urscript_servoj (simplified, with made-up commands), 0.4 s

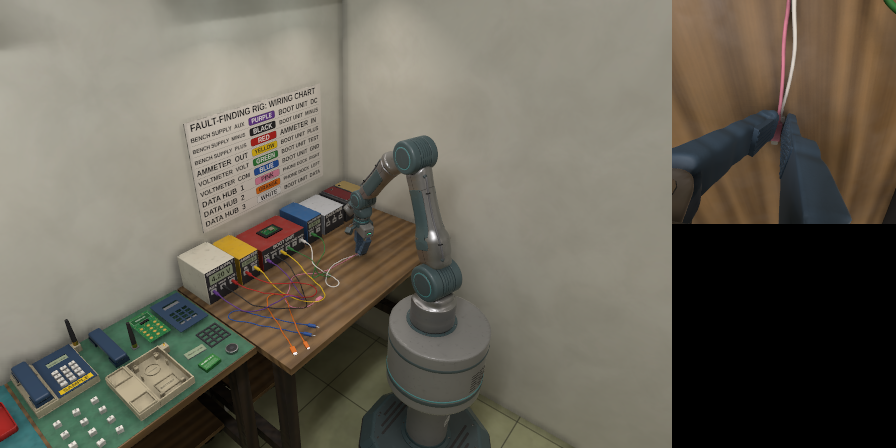R joints 18 15 125 -1 34 97, 444 -135 18, 8 -3 -100, 91 -40 9, 9. Torso joints 23. Base. Camera -512 1146 1087, 56 -66 -51, -77 -64 -1
servoj([0.3113, 0.2663, 2.1888, -0.0148, 0.5995, 1.6847])
rq_move(230)
set_torso([0.023])
set_base([0.000, 0.000, 0.0000])

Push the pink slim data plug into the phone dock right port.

servoj([0.3080, 0.2747, 2.1986, -0.0246, 0.5752, 1.6959])
rq_move(207)
set_base([0.000, 0.000, -0.0001])
